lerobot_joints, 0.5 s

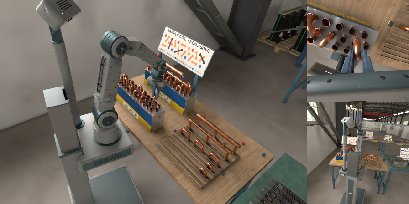R joints 1 6 17 125 -3 49 -17, 410 95 242, -1 -1 -100, 57 -82 0, 15. Torso joints 536. Base. Camera -142 -850 1097, 38 67 -64, 89 -45 6
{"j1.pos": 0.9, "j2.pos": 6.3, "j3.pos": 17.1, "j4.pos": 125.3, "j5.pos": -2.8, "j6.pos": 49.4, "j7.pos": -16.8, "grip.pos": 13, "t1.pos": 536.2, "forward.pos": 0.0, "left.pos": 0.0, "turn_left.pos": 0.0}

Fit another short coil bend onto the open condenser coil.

{"j1.pos": -4.5, "j2.pos": 11.2, "j3.pos": 20.4, "j4.pos": 124.3, "j5.pos": -5.2, "j6.pos": 46.1, "j7.pos": -12.9, "grip.pos": 0, "t1.pos": 536.2, "forward.pos": 0.0, "left.pos": 0.0, "turn_left.pos": 0.0}
